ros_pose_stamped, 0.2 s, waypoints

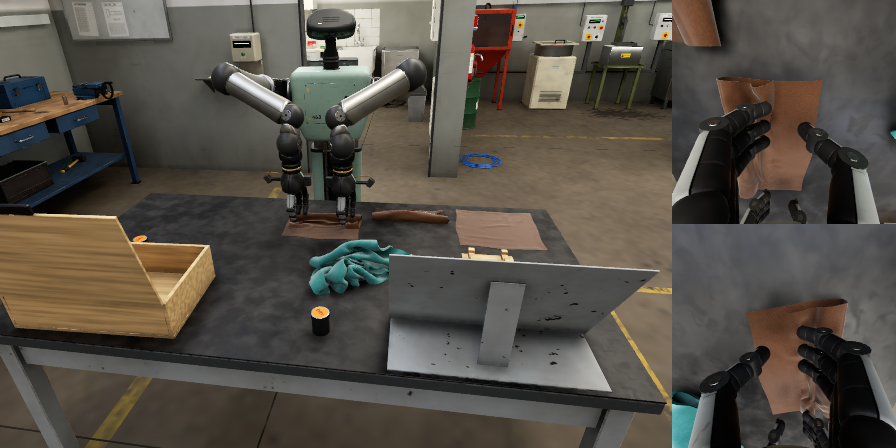R 567 -87 60, -2 1 -100, -99 13 2, 32, tips 0 -26 145, 23 23 146, 0 24 147, -23 23 147. L 581 70 58, -2 1 -100, 99 -11 -3, 31, tips 0 25 145, 23 -23 147, 0 -23 147, -23 -23 146. Base. Camera 1799 142 666, -88 -7 -46, -7 100 -3
right_pose: {position: {x: 0.5670, y: -0.0869, z: 0.0596}, orientation: {x: 0.661, y: -0.750, z: -0.011, w: 0.002}}
right_gripper: {position: 0.0317}
right_thumb: {thumb_x: 0.0000, thumb_y: -0.0256, thumb_z: 0.1451}
right_index: {index_x: 0.0230, index_y: 0.0233, index_z: 0.1461}
right_middle: {middle_x: 0.0000, middle_y: 0.0238, middle_z: 0.1465}
right_ring: {ring_x: -0.0230, ring_y: 0.0235, ring_z: 0.1467}
left_pose: {position: {x: 0.5810, y: 0.0703, z: 0.0581}, orientation: {x: -0.746, y: -0.666, z: 0.005, w: 0.012}}
left_gripper: {position: 0.0310}
left_thumb: {thumb_x: 0.0000, thumb_y: 0.0253, thumb_z: 0.1450}
left_index: {index_x: 0.0230, index_y: -0.0228, index_z: 0.1468}
left_middle: {middle_x: 0.0000, middle_y: -0.0234, middle_z: 0.1468}
left_ring: {ring_x: -0.0230, ring_y: -0.0233, ring_z: 0.1464}
base: {forward: 0.0000, left: 0.0000, turn_left: 0.000}

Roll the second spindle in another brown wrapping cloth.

right_pose: {position: {x: 0.5774, y: -0.0886, z: 0.0503}, orientation: {x: 0.661, y: -0.750, z: -0.004, w: -0.001}}
right_gripper: {position: 0.0319}
right_thumb: {thumb_x: 0.0000, thumb_y: -0.0255, thumb_z: 0.1451}
right_index: {index_x: 0.0230, index_y: 0.0234, index_z: 0.1461}
right_middle: {middle_x: 0.0000, middle_y: 0.0244, middle_z: 0.1466}
right_ring: {ring_x: -0.0230, ring_y: 0.0243, ring_z: 0.1462}
left_pose: {position: {x: 0.5909, y: 0.0683, z: 0.0485}, orientation: {x: -0.746, y: -0.666, z: 0.002, w: 0.007}}
left_gripper: {position: 0.0312}
left_thumb: {thumb_x: 0.0000, thumb_y: 0.0262, thumb_z: 0.1453}
left_index: {index_x: 0.0230, index_y: -0.0232, index_z: 0.1469}
left_middle: {middle_x: 0.0000, middle_y: -0.0239, middle_z: 0.1470}
left_ring: {ring_x: -0.0230, ring_y: -0.0234, ring_z: 0.1464}
